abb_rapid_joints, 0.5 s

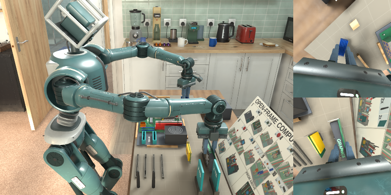R joints 92 30 -100 51 -83 84 -70, 615 -284 75, 0 0 -100, 100 0 0, 21. L joints 95 32 -104 65 -82 81 -19, 586 236 75, 1 0 -100, -78 -63 -1, 21. Torso joints 393. Base. Camera 376 -1080 683, -2 91 -42, 100 2 0
T_ROB_R: MoveAbsJ [91.6,30.2,-99.8,50.9,-83.4,84.0,-69.7], vmax, fine, tool0;
T_ROB_R: g_MoveTo 21.0;
T_ROB_L: MoveAbsJ [94.8,32.0,-104.1,65.4,-81.7,80.9,-18.7], vmax, fine, tool0;
T_ROB_L: g_MoveTo 20.7;
Set_torso [393.4];
Set_base [0.0,0.0,0.0];

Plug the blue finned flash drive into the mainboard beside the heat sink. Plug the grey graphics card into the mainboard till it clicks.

T_ROB_R: MoveAbsJ [91.7,30.2,-99.8,51.0,-83.4,84.1,-69.7], vmax, fine, tool0;
T_ROB_R: g_MoveTo 0.3;
T_ROB_L: MoveAbsJ [102.1,29.2,-104.8,88.9,-79.2,81.2,26.0], vmax, fine, tool0;
T_ROB_L: g_MoveTo 0.0;
